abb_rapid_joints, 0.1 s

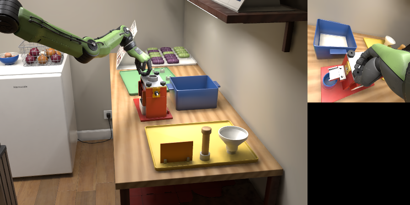R joints 36 45 53 -91 95, 472 -655 194, 15 -4 -99, -50 -86 -4, 17, tips 10 30 124, 24 62 125, 6 63 125, -10 43 56. Torso joints 873. Base. Camera -1194 -633 763, 91 -4 -40, -5 -100 -1
MoveAbsJ [35.8,45.2,52.7,-91.5,95.1], vmax, fine, tool0;
g_MoveTo 17.1;
Set_thumb [9.8,30.1,123.6];
Set_index [23.6,61.6,124.8];
Set_middle [6.2,63.0,124.7];
Set_ring [-10.0,42.9,56.0];
Set_torso [872.7];
Set_base [0.0,0.0,0.0];

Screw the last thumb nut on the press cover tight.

MoveAbsJ [35.9,45.2,52.5,-91.4,95.1], vmax, fine, tool0;
g_MoveTo 2.4;
Set_thumb [16.8,43.6,120.1];
Set_index [22.6,57.0,123.8];
Set_middle [5.7,55.4,122.2];
Set_ring [-9.9,43.0,56.0];
